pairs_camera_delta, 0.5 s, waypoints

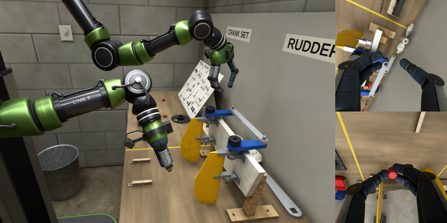R -1 151 575, 27 83 50, -29 -42 86, 8, tips 0 -13 145, 12 11 145, -12 13 146. L 212 -96 746, 19 90 39, 89 -33 32, 33, tips 0 25 145, 12 -25 147, -12 -25 147. Base. Camera 539, 3 -90 -43

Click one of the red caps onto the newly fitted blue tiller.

R: position x=+0 y=+0 z=+0 grip=-8 thumb thumb_x=+0 thumb_y=+17 thumb_z=-7 index index_x=+0 index_y=-11 index_z=-4 middle middle_x=+0 middle_y=-18 middle_z=-9 | L: position x=-68 y=-17 z=+189 rotation rx=+2.2 ry=-6.9 rz=-10.9 grip=-1 thumb thumb_x=+0 thumb_y=+0 thumb_z=+0 index index_x=+0 index_y=+0 index_z=+0 middle middle_x=+0 middle_y=+0 middle_z=+0 | base forward=+0 left=+0 turn_left=+0.0
